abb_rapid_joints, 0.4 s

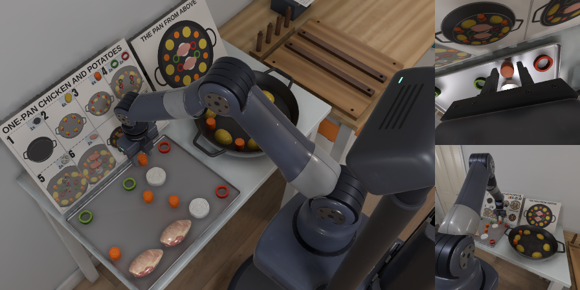R joints -16 56 69 0 55 15, 585 151 891, 0 1 -100, 1 -100 -1, 42. Torso joints 548. Base. Camera -67 578 2072, 36 -43 -83, -75 -66 1
MoveAbsJ [-15.8,56.1,68.6,0.4,55.1,15.1], vmax, fine, tool0;
g_MoveTo 41.7;
Set_torso [548.4];
Set_base [0.0,0.0,0.0];

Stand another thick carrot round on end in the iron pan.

MoveAbsJ [-15.8,56.8,68.7,0.4,54.3,15.1], vmax, fine, tool0;
Set_base [0.1,0.1,0.0];
